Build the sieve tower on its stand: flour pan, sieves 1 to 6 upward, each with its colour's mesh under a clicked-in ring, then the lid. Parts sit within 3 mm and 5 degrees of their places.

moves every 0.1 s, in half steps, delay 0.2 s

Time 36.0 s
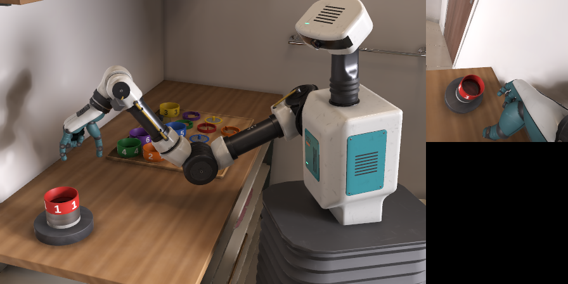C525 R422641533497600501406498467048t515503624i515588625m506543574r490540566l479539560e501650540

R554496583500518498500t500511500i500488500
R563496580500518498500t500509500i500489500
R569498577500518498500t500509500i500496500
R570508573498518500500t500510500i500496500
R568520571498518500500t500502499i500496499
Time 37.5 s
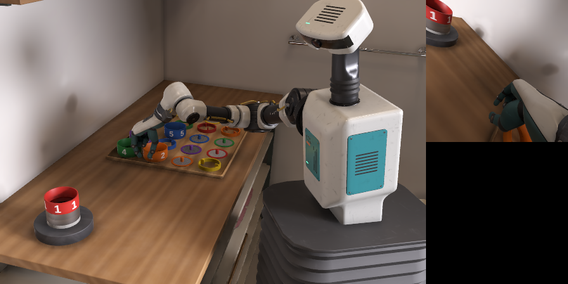C525 R456667581500600500400500507010t515529625i516564625m506543574r490540566l478539559e550643615

hold
hold
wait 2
R498496496
hold
hold
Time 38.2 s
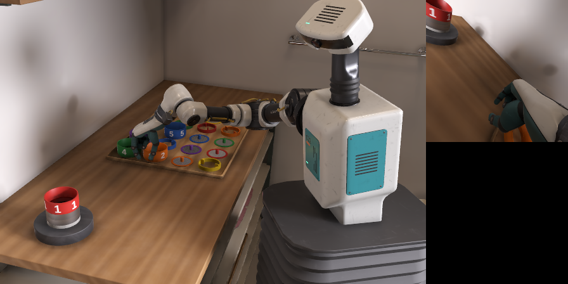C525 R456668581500600500400500507011t515528624i515565625m506543574r490540566l479539560e550643615

hold
B499500497
B495501486
B490504470
B484506454
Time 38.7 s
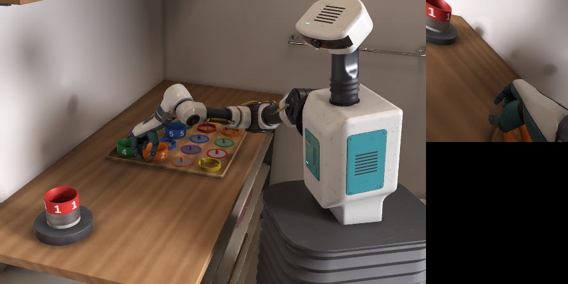C525 R457668583500600500400500509011t515528624i515565625m506543574r490540566l479539560e552645615

B480507443
B478508436
B477508432
B478508435
B481507442
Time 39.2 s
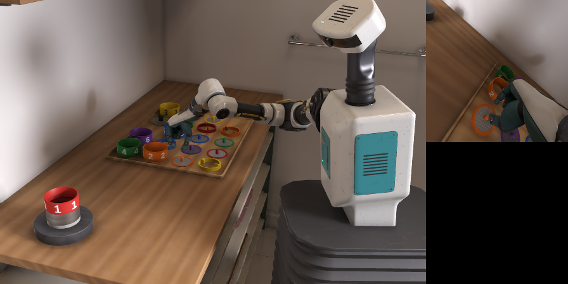C525 R486668606500600500404500528011t515528624i515565625m506543574r490540566l479539560e580645619

B484506452
B489504466
B494502483
hold
hold
